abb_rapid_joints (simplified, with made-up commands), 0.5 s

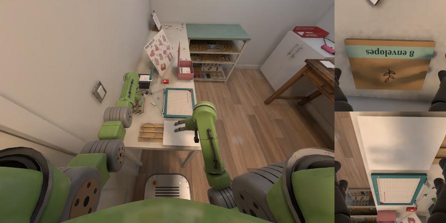R joints -15 -49 77 99 55 -147 -17, 388 -131 149, 26 0 -97, 0 100 0, 126, tips 19 -85 140, 18 85 140, -18 85 140, -18 -85 140. L joints 3 40 25 24 35 -109 35, 663 223 23, 0 0 -100, -100 -4 0, 126, tips 18 92 135, 18 -92 135, -18 -92 135, -18 92 135. Torso joints 734. Base. Head 0 56. Camera 105 0 729, 56 0 -83, 0 -100 0
T_ROB_R: MoveAbsJ [-15.2,-49.4,77.4,98.7,55.2,-146.9,-17.5], v10, fine, tool0;
T_ROB_R: g_MoveTo 126.1;
T_ROB_R: Set_thumb [18.6,-85.3,139.9];
T_ROB_R: Set_index [18.4,84.9,140.3];
T_ROB_R: Set_middle [-18.4,84.8,140.1];
T_ROB_R: Set_ring [-18.4,-84.9,140.3];
T_ROB_L: MoveAbsJ [2.5,40.1,25.5,23.9,34.9,-108.6,34.6], v10, fine, tool0;
T_ROB_L: g_MoveTo 126.1;
T_ROB_L: Set_thumb [18.1,92.0,134.8];
T_ROB_L: Set_index [18.4,-92.2,135.2];
T_ROB_L: Set_middle [-18.4,-91.6,135.1];
T_ROB_L: Set_ring [-18.4,92.0,135.1];
Set_torso [733.6];
Set_base [0.0,0.0,0.0];
Set_head [0.1,55.5];

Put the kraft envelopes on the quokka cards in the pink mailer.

T_ROB_R: MoveAbsJ [-15.2,-49.3,77.4,98.7,55.2,-146.9,-17.5], v10, fine, tool0;
T_ROB_R: Set_thumb [18.6,-85.2,140.0];
T_ROB_R: Set_index [18.4,84.0,140.2];
T_ROB_R: Set_middle [-18.4,83.9,140.0];
T_ROB_R: Set_ring [-18.4,-84.3,140.4];
T_ROB_L: MoveAbsJ [2.5,41.0,22.9,23.7,33.5,-105.7,32.9], v30, fine, tool0;
T_ROB_L: Set_thumb [18.1,92.1,134.7];
T_ROB_L: Set_index [18.4,-92.4,135.1];
T_ROB_L: Set_middle [-18.4,-91.9,134.9];
T_ROB_L: Set_ring [-18.4,92.3,134.9];
Set_base [-0.1,-0.2,0.0];
